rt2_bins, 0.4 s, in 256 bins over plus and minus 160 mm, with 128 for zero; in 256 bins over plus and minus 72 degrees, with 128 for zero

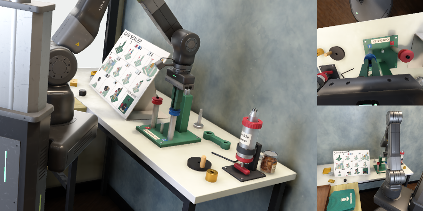R 268 -367 146, -1 0 -100, 73 68 0, 8. Base. Camera -1194 -546 642, 93 15 -33, 21 -97 14

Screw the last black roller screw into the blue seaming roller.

0 128 128 128 127 127 37 255 128 128 128
